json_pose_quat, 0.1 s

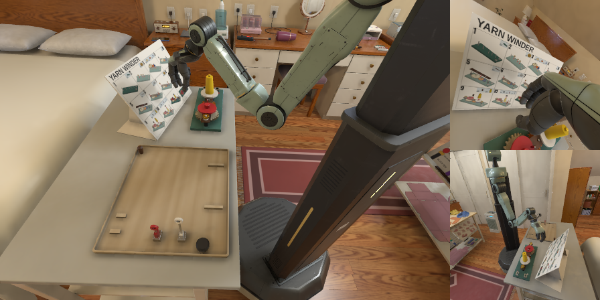R 513 304 191, 1 0 -100, 96 27 1, 27, tips 20 34 148, 30 79 149, 8 80 149, -13 49 79. Base. Camera -282 526 630, 62 -35 -70, -45 -89 5
{"arm": {"position": [0.513, 0.304, 0.191], "rotation": [0.001, 0.603, 0.798, 0.003], "gripper": 0.027, "thumb": [0.020, 0.034, 0.148], "index": [0.030, 0.079, 0.149], "middle": [0.008, 0.080, 0.149], "ring": [-0.013, 0.049, 0.079]}, "base": [0.000, 0.000, 0.000]}

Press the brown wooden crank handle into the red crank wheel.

{"arm": {"position": [0.488, 0.347, 0.181], "rotation": [0.001, 0.592, 0.806, 0.003], "gripper": 0.031, "thumb": [0.020, 0.031, 0.149], "index": [0.030, 0.082, 0.150], "middle": [0.008, 0.081, 0.150], "ring": [-0.013, 0.049, 0.080]}}
